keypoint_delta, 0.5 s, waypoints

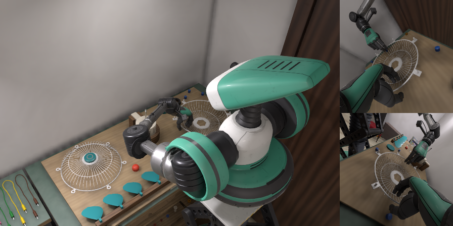R 314 1089 1287, 0 100 -1, -77 -1 -63, 29, tips 15 25 124, 23 69 125, 6 69 125, -10 40 66, -21 39 60. L 111 1088 1119, 0 100 -1, -77 0 -64, 33, tips 15 -23 124, 24 -70 125, 6 -70 125, -10 -40 66, -21 -39 59. Base. Camera 1159, 2 67 75, 100 -4 0

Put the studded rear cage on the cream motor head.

R500512500503500503496500498t500500500i500500500m500500500r500500500l501500500 L500513500505500505494500496t500493500i500503500m501503500r500499500l500500499 B500500500
